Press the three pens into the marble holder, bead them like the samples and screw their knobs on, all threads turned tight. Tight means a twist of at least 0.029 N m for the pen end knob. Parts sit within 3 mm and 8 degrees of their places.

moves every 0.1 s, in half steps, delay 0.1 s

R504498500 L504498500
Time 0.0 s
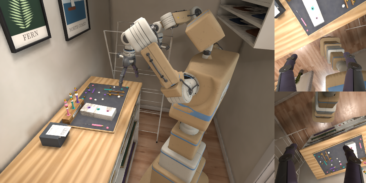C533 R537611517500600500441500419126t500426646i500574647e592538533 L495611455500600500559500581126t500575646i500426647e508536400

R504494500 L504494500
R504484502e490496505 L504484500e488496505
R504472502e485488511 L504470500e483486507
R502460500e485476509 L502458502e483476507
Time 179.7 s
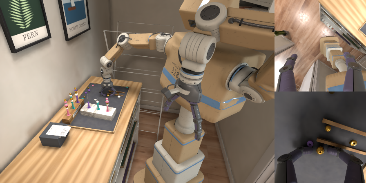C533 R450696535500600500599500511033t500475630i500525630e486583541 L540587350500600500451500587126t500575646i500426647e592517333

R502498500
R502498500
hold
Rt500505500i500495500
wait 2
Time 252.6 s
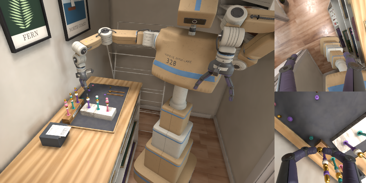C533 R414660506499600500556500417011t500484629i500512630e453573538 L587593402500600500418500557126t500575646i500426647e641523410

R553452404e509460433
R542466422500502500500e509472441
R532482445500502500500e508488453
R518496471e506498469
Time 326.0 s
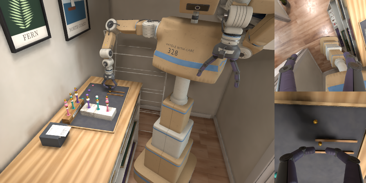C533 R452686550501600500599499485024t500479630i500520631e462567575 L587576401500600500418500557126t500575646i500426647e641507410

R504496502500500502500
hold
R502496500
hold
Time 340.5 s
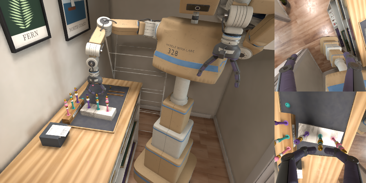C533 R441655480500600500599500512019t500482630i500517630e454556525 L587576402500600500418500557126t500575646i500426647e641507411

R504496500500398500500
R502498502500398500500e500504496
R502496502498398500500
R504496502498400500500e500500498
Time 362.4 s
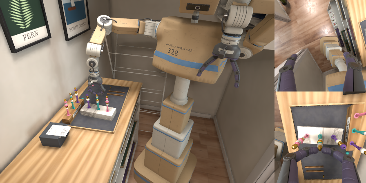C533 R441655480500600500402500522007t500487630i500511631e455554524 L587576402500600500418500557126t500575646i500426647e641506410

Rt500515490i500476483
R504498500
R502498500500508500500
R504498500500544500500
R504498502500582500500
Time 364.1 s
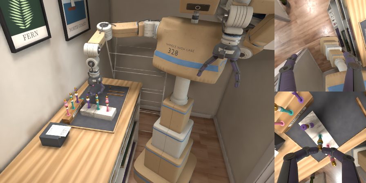C533 R441655480500600500590500543007t500488630i500511631e454563527 L587576402500600500418500557126t500575646i500426647e641506410

R502498502500604500500e499502492
R502498502500602500500e502496494
R502498502500604500500
R502498502500604500500e502504496
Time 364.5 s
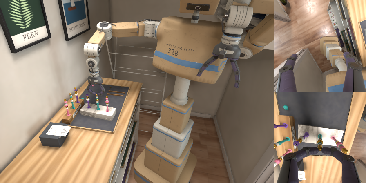C533 R441655480500600500597500476006t500488630i500511631e454563527 L587576401500600500418500557126t500575646i500426647e641507410

R502498502500604500500e502498494
R502498502500602500500
R502498502500604500500e502498494
R504498504500604500500
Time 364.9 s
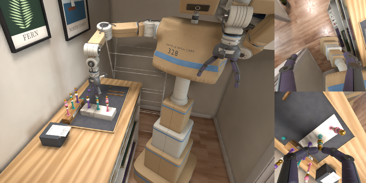C533 R441655480500600500542500409007t500488630i500511631e454563527 L587576401500600500418500557126t500575646i500426647e641507410

R504498502500602500500e502504496
R502498502500604500500e502502494
R504498502500602500500
R504498502500602500500e502500494
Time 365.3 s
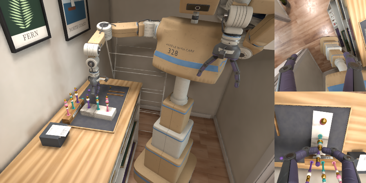C533 R441655480500600500467500406006t500488630i500511631e454564527 L587576402500600500418500557126t500575646i500426647e641507410

R504498502500604500500
R504498502500604500500
R504498502500604500500
R504498502500596500500e502510498
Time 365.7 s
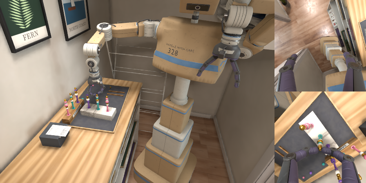C533 R441655480500600500410500457006t500488630i500511631e454565528 L587576402500600500418500557126t500575646i500426647e641506410

R504498502500560500500
R504498500500522500500
hold
hold
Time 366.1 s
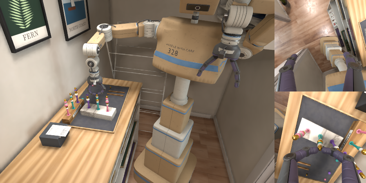C533 R441655480500600500401500483007t500488630i500511631e454566528 L587576402500600500418500557126t500575646i500426647e641507410

R504498502t500511493i500481487
Rt500504498i500493496
Rt500499500i500501500
Rt500497500i500503500
Rt500494500i500506500
Ri500508500
Ri500505500
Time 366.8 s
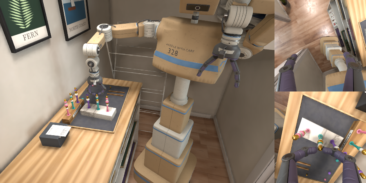C533 R441655480500600500402500483017t500482630i500516631e454566528 L587576402500600500418500557126t500575646i500426647e641507410

hold
Ri500500499
hold
Rt500501500
hold
R502496502500492500500
R502496502498454500500
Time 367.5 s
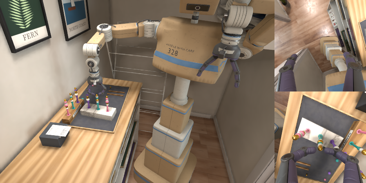C533 R441655480500600500402500482019t500482630i500518630e454566528 L587576402500600500418500557126t500575646i500426647e641507410

R504496500498414500500
R504496500500396502500e501482488
R502496502500390502500
R502496502500392500500
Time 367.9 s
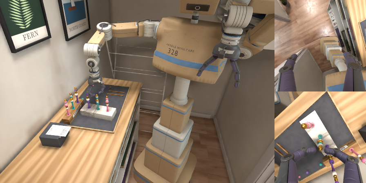C533 R441655480500600500441500420019t500482630i500518630e454563527 L587576402500600500418500557126t500575646i500426647e641507410

R504496500500392500500
R504496502500392500500
R504496502500394500500
R502496500500392500500e505484486
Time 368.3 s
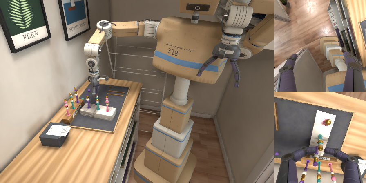C533 R441655480500600500517500402019t500482630i500518630e454561527 L587576402500600500418500557126t500575646i500426647e641507410

R502498502500390500500
R504496502500392500500
R504496502500390500500
R502496502498392500500e503486490
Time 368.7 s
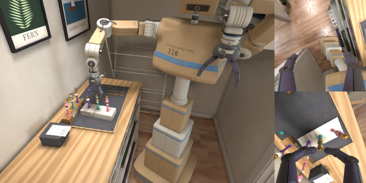C533 R441655480501600500585500447019t500482630i500518630e454558525 L587576402500600500418500557126t500575646i500426647e641507410

R502496500498392500500
R504496500500392502500e501498492
R504498502500390502500
R504498502500390500500
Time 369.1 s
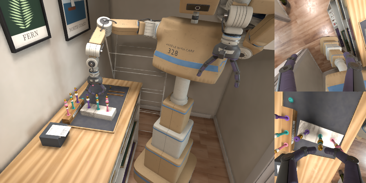C533 R441655480500600500597500526019t500482630i500518630e454556525 L587576402500600500418500557126t500575646i500426647e641507410

R502496502500390500500e500504496
R502496502500390500500
R502496502498394500500e502506496
R502496500498392500500
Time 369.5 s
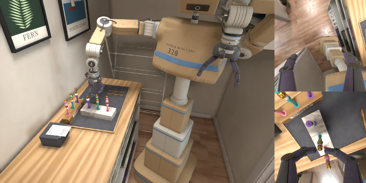C533 R441655480501600500546500589019t500482630i500518630e454556525 L587576402500600500418500557126t500575646i500426647e641506410

R504498502500390502500e502506494
R504496502500390502500
R504496502500390500500e502502494
R502496500500392500500
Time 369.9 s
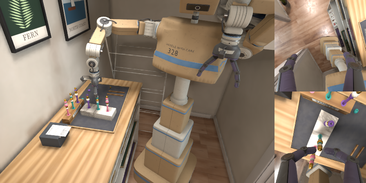C533 R441655480500600500466500594019t500482630i500518630e454556525 L587576402500600500418500557126t500575646i500426647e641507410

R502498502500398500500e500506496
R502496502498436500500
R504496502500480500500
R504496502
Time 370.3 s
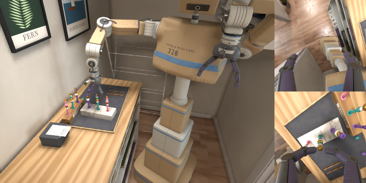C533 R441655480500600500426500567019t500482630i500518630e454557525 L587576401500600500418500557126t500575646i500426647e641506410

R502496502500500500500
hold
hold
Rt500505500i500495500
hold
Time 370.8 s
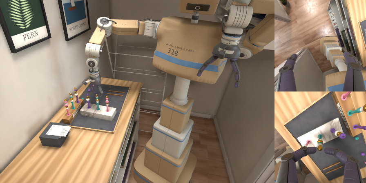C533 R441655480500600500426500567018t500482630i500518630e454557525 L587576402500600500418500557126t500575646i500426647e641507410

Ri500495500
Rt500503500i500495500
Rt500503500i500495500
Rt500501500i500495500
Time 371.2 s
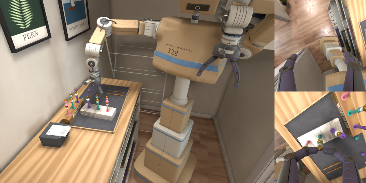C533 R441655480500600500426500567007t500488630i500511631e454557525 L587576402500600500418500557126t500575646i500426647e641507410

Rt500503497i500493496
Rt500512491i500481486
Rt500520483i500471474
R504498500t500522482i500469471
Rt500524481i500467470
hold
